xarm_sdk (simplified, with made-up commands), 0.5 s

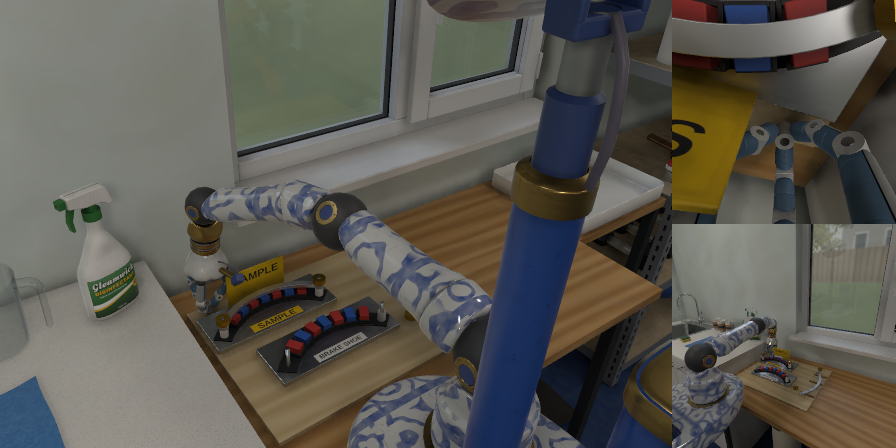R 701 157 35, 5 7 -100, 15 99 7, 12, tips 0 -14 146, 13 7 146, -11 7 146. Base. Camera -281 491 905, 69 -47 -55, -56 -83 1
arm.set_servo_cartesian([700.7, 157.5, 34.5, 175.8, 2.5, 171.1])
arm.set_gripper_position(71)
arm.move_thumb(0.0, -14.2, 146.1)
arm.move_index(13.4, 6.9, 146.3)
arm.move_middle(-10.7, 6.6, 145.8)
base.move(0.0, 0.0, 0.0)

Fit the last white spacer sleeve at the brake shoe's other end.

arm.set_servo_cartesian([701.1, 157.7, 62.9, 175.8, 2.5, 171.1])
arm.set_gripper_position(1)
arm.move_thumb(0.0, -2.1, 139.8)
arm.move_index(-3.1, -2.2, 136.8)
arm.move_middle(4.2, -2.4, 137.0)
base.move(-0.2, 0.0, 0.0)
